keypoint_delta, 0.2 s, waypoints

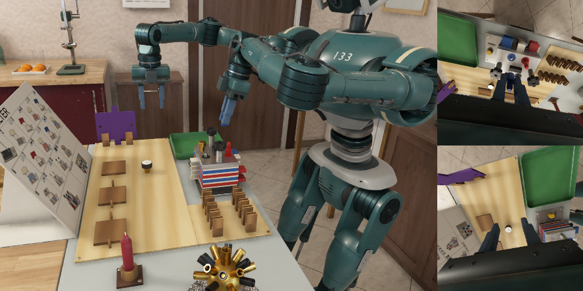R -198 339 1046, 0 100 0, 97 0 24, 46. L 26 338 930, -25 97 -6, 24 0 -97, 17. Base. Camera 522, 1 41 91, 100 -2 0

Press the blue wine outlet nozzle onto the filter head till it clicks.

R500501500500500501500500501 L504535503496500516504500483 B500500500
